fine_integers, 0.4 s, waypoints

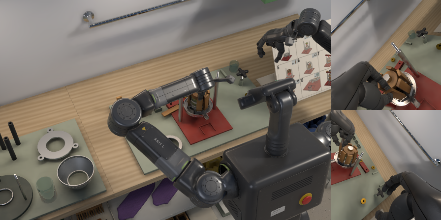R 461 -260 283, 0 0 -100, 87 50 0, 43, tips 15 18 124, 23 76 125, 6 76 125, -9 40 66, -21 39 59. L 482 18 177, 5 -2 -100, -94 33 -5, 0, tips 15 -35 124, 16 -54 126, 6 -44 64, -10 -42 58, -22 -41 52. Base. Camera -571 635 1434, 61 -28 -74, -42 -91 -1
46056,-26008,28304,15690,27216,17,4314,1514,1753,12443,2339,7566,12541,617,7569,12510,-948,4018,6600,-2101,3949,5948,48164,1838,17685,-18031,25428,-706,0,1487,-3503,12437,1631,-5351,12568,623,-4448,6450,-967,-4173,5756,-2175,-4129,5193,0,0,0

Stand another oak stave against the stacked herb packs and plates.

46027,-25999,28374,15754,27238,34,4286,1504,1777,12443,2336,7572,12538,618,7478,12487,-972,4031,6538,-2161,3947,5961,48164,1838,16885,-18149,25357,-679,80,1597,-4346,12152,1751,-4569,12294,622,-4452,6444,-979,-4114,5821,-2124,-4036,5243,24,34,2
